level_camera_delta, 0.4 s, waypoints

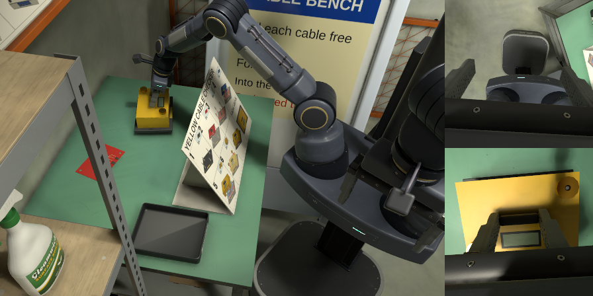R -215 890 1036, -33 94 -2, -8 0 100, 49. L 253 476 299, 0 100 0, -75 0 66, 110. Base. Camera 987, 3 74 67, 100 -4 0

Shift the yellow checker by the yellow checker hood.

R509507491499500500490 L499500500 B500500500
